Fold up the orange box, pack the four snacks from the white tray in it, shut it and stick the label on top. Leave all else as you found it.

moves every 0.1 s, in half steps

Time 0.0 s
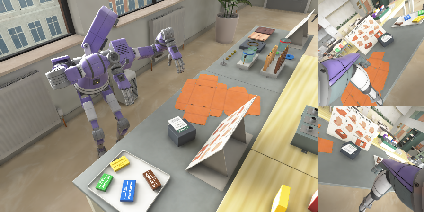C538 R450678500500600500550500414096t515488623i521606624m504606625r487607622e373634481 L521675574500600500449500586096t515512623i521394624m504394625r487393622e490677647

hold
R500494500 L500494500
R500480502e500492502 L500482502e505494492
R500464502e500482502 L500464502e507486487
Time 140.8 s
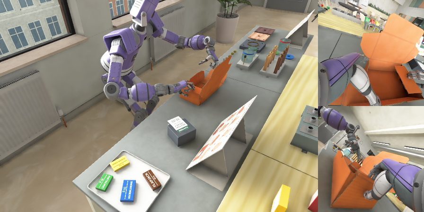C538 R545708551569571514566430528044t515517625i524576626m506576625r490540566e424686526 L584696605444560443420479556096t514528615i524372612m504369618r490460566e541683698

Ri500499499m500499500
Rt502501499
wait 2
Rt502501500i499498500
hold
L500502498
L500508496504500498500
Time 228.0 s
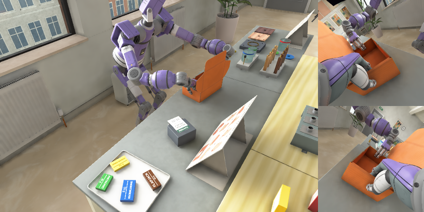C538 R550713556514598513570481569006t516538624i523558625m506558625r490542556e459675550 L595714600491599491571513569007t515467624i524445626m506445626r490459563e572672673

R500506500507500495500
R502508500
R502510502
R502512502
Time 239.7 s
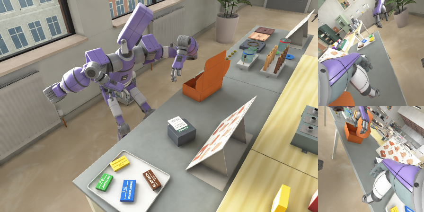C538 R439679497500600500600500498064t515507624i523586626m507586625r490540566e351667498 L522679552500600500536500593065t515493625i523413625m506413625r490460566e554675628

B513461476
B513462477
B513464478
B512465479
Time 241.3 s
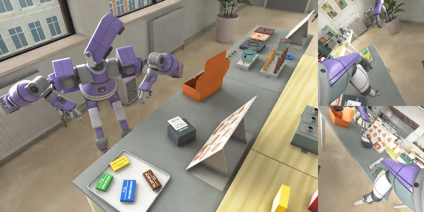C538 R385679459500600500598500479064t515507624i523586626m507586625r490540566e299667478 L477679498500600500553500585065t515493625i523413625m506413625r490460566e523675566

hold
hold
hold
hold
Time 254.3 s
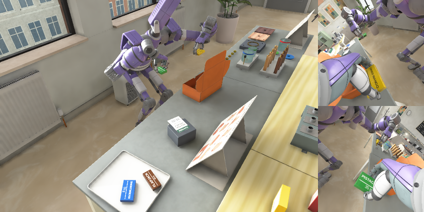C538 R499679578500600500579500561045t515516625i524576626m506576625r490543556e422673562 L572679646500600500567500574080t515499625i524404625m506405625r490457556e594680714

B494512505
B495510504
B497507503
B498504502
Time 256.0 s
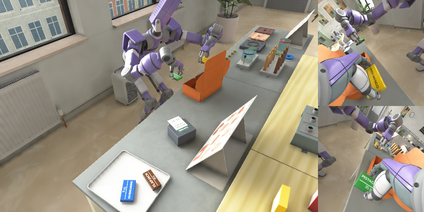C538 R526687566499600501575500566045t515516625i524576626m506576625r490543556e451678563 L580688624499600501569500572080t515499625i524405626m506405625r490457556e595684696

R581526443498494498500 L521530403498502498500t501489500i499506501m500506500
R573524448498496498500 L516528405498504498500
R554518461498496498500 L506526406
R534510475t501512498i499494499m501495499 L496524409498502500500
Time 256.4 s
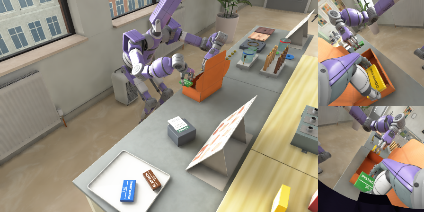C538 R541692555500600501572500569045t515516625i524576626m506576625r490543556e467676564 L583694604499600501571500571080t515500624i524405626m506405625r490457556e591683680

R517504487 L489534419498502498500
R505502494498500500500 L487546439498502498500
L489564463
L493576483
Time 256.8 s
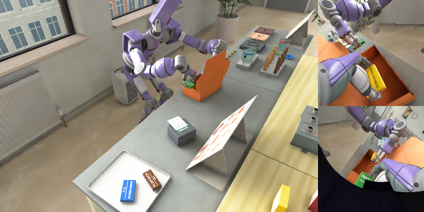C538 R543693553500600500572500570045t515516624i523576626m507576625r490543556e470675565 L581704590500600501572499569080t515500624i524405626m506405625r490457556e586684669

L497580494
L498570498
L498552500
L500536500e499512510
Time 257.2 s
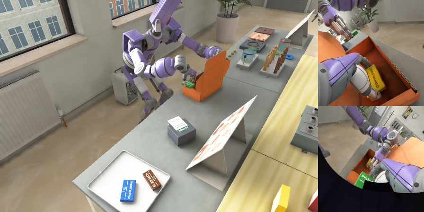C538 R543693553500600500572500570045t515516624i523576626m507576625r490543556e470675565 L580719589500600500572500570080t515500624i524405626m506405625r490457556e584692671

L500522500
L500512500
hold
hold
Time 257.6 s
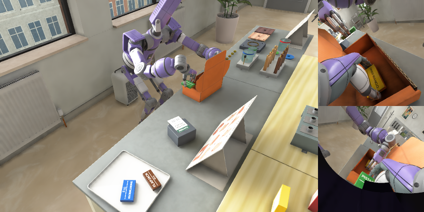C538 R543693553500600500572500570045t515516624i523576626m507576625r490543556e470675565 L580722589500600500572500570080t515500624i524405626m506405625r490457556e584693672

L500500500
hold
Lt499492501i500504501m500504500
R502498502 L500498500t500497500i500501500m500501500
Lt500501500i500499500m500499500
Lt500501500
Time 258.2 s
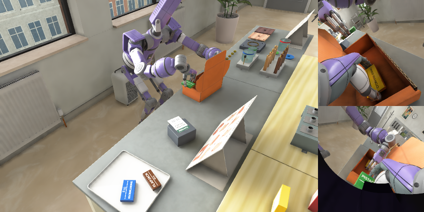C538 R543693553500600500572500570045t515516624i523576626m507576625r490543556e470675565 L580722589500600500572500570082t515501624i524404626m506404625r490457556e584693672

L500496500t500502500i500498500m500498500
R498500498 L500490500t500502500i500498500m500497500
L500478500t500506500i500495500m500495500r500501502
L502456502r500501505
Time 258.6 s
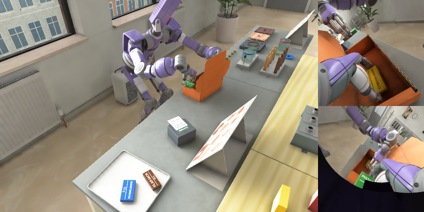C538 R543693553500600500572500570045t515516624i523576626m507576625r490543556e470675565 L580720589500600500572500570089t515504624i524400626m506401625r490457556e585692672

Rt502512498m499494499 L504434504i500499500m500498500r500501505
R504500504e498494498 L505420507500498500500r500501505
R509502509 L507414511500496500500r500501505
R524502524 L512416523500490500500r500501505
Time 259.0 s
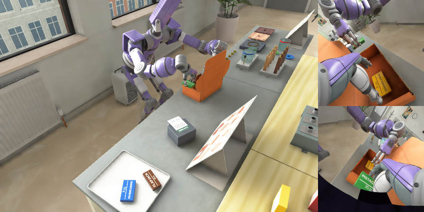C538 R544693555500600500572500569045t516516624i523576626m506576625r490543556e470674564 L582701591500600500570500571095t515508624i524399626m506399625r490459563e587684671

R543506542 L513426539500482500500
R559510557 L507444563500478500500
R568516566 L497458580500476502500
R561528560 L488470591500474502500e526508589
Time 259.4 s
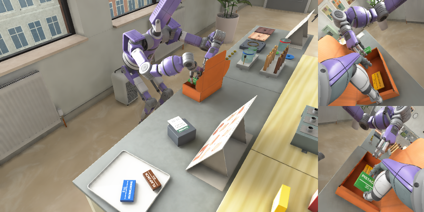C538 R557696567500600500572500570045t516516624i523576626m506576625r490543556e477676567 L582690606500600499557500582095t515508624i524399626m506399625r490460566e592682681

R548544546 L483474599502474500500
R528564527 L481478601502474500500
R513578511 L481478601500474502500
R504580504 L481476599500474502500
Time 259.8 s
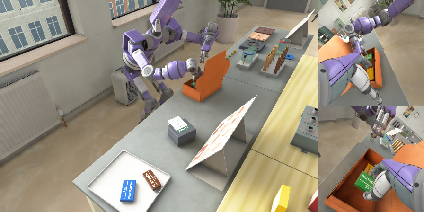C538 R562710572500600500572500570045t516516624i523576626m506576625r490543556e481683570 L578684627501600499540501592095t515508624i524399626m506399625r490460566e596683702

R500574502e486532505 L483476599502474502500
R498558500 L484478595502476502500
R498540498t500512498 L485480585502478502500
R500522500 L489486561502484500500
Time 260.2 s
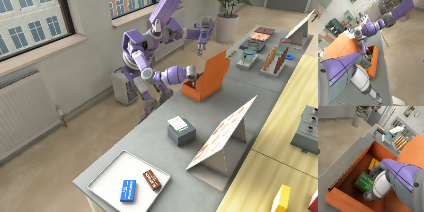C538 R562721572500600500572500570045t516516624i523576626m506576625r490543556e479689571 L575680646501600499523500597095t515508624i524399626m506399625r490460566e595679722

R500514500 L495492540502490500500
L498496518
hold
hold
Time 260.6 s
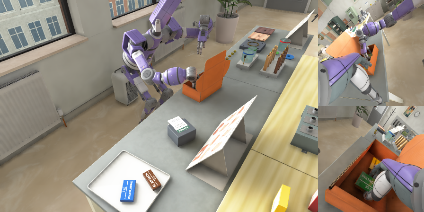C538 R562722572500600500572500570045t516516624i523576626m506576625r490543556e479689572 L574679650500600500520500598095t515508624i524399626m506399625r490460566e594677728

hold
Rt500509499i500496499m500496499
R500498500t500503500i500499500m500499500
Rt500499500i500501500m500501500
R500496500t500499500i500501500m500501500
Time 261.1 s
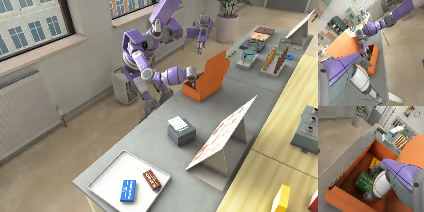C538 R562722572500600500572500570047t515515624i523577626m506576625r490543556e479689572 L574679650500600500521500598095t515508624i524399626m506399625r490460566e594677728

R500490500t500498500i500502500m500502500
R500478500t500498500i500502500m500502500
R500456500t500495500i500506500m500506500r500499502
R500436500t500497500r500499505
